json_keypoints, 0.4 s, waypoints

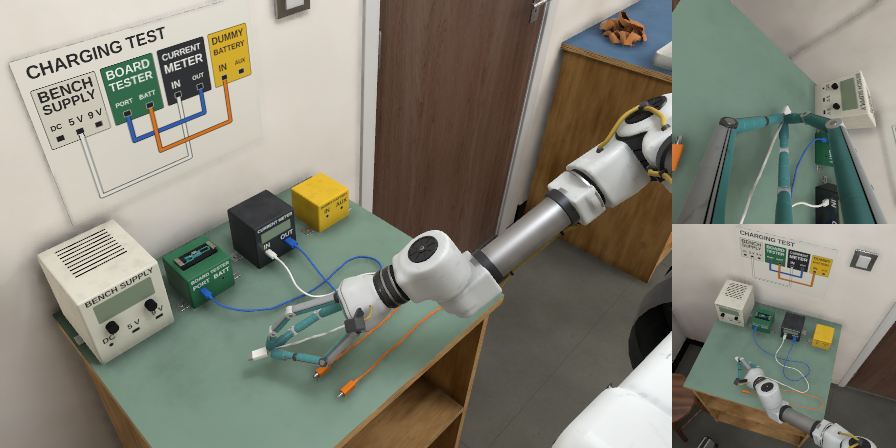R 524 -8 865, 48 67 -57, 86 -25 44, 2, tips 0 -8 200, 5 3 199, -7 4 200. Camera 13 280 1593, 60 -49 -64, -64 -77 -1
{"arm": {"points": [466.2, -87.8, 933.2, 514.7, -4.9, 860.4, 533.9, -10.5, 870.3], "thumb": [0.0, -8.3, 199.6], "index": [5.4, 3.3, 199.2], "middle": [-7.0, 4.0, 199.5]}}

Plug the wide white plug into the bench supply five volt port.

{"arm": {"points": [470.6, -17.2, 918.6, 548.9, 49.5, 856.0, 563.0, 39.1, 865.7], "thumb": [0.0, -6.9, 199.1], "index": [4.4, 3.0, 198.8], "middle": [-5.0, 3.0, 199.5]}}
